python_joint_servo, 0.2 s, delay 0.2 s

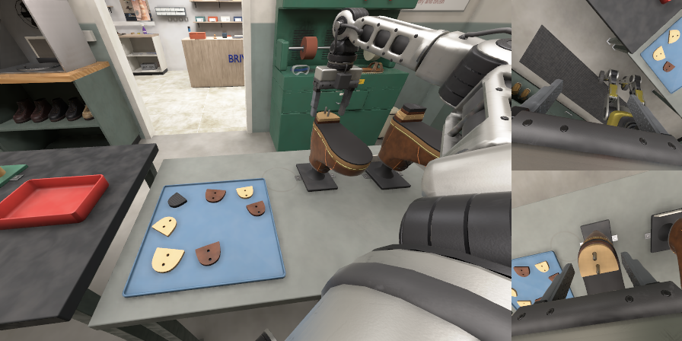R joints 134 74 -126 68 -82 100 22, 408 -564 1024, 0 0 -100, -51 -86 0, 80. L joints 1 131 29 101 138 -105 28, 313 323 1198, 0 0 -100, 0 -100 0, 110. Torso joints 365. Base. Head -38 40. Camera 107 -52 1248, 61 -47 -64, -61 -79 0
right.servo_j([2.330, 1.283, -2.193, 1.188, -1.430, 1.747, 0.388])
right.gripper.move(0.080)
left.servo_j([0.017, 2.283, 0.508, 1.762, 2.401, -1.825, 0.491])
left.gripper.move(0.110)
torso.move(0.365)
base.move(0.000, 0.000, 0.000)
head.move(-0.658, 0.695)

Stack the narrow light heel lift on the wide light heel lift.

right.servo_j([2.355, 1.237, -2.134, 1.305, -1.391, 1.810, 0.502])
right.gripper.move(0.066)
head.move(-0.657, 0.694)
